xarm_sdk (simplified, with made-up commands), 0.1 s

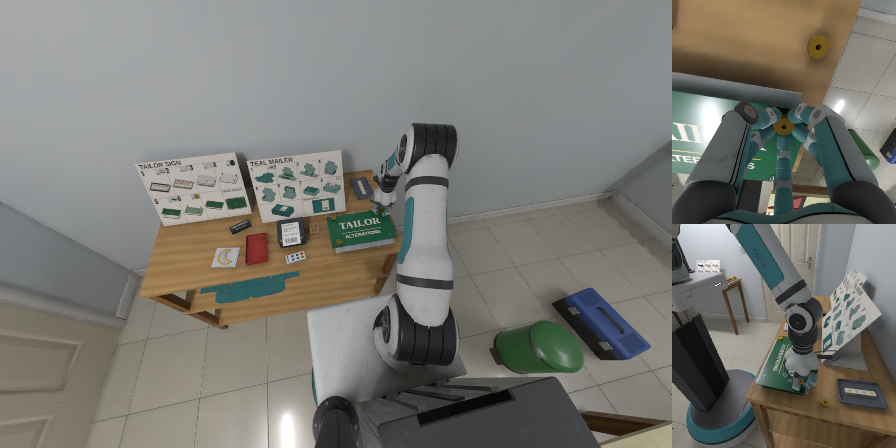R 622 -174 869, 0 0 -100, -70 -71 0, 20, tips 0 -19 147, 19 -4 147, 10 15 147, -11 14 146, -17 -6 147. Base. Head -11 55. Camera 14 171 1713, 56 -11 -82, -20 -98 0
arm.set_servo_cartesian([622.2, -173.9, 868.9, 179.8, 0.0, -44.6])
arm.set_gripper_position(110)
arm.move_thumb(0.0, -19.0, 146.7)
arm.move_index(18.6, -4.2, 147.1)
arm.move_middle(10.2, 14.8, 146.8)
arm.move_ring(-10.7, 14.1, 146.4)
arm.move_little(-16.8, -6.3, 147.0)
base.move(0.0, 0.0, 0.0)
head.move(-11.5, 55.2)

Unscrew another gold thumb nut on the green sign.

arm.set_servo_cartesian([622.2, -173.7, 869.0, 179.8, 0.0, -19.1])
arm.set_gripper_position(29)
arm.move_thumb(0.0, -10.0, 141.8)
arm.move_index(3.5, -1.4, 139.5)
arm.move_middle(2.7, 3.7, 139.5)
arm.move_ring(-3.9, 5.3, 140.1)
arm.move_little(-3.9, -0.8, 139.3)
base.move(0.0, 0.1, 0.0)
